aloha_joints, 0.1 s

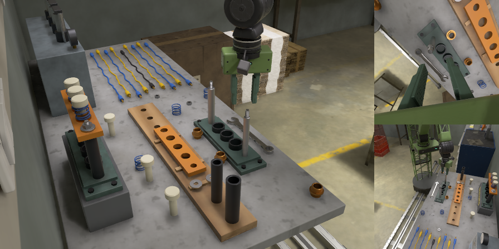R joints 7 37 106 0 36 60, 818 -98 170, 0 0 -100, 92 39 0, 39. Torso joints 688. Base. Camera 660 679 600, 32 -79 -53, -94 -35 -4
[0.128, 0.643, 1.858, 0.000, 0.636, 1.039, 0.38, 0.688, 0.000, 0.000, 0.000]

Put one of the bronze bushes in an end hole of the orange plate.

[0.110, 0.587, 1.942, 0.000, 0.609, 1.105, 0.38, 0.688, 0.000, 0.000, 0.000]
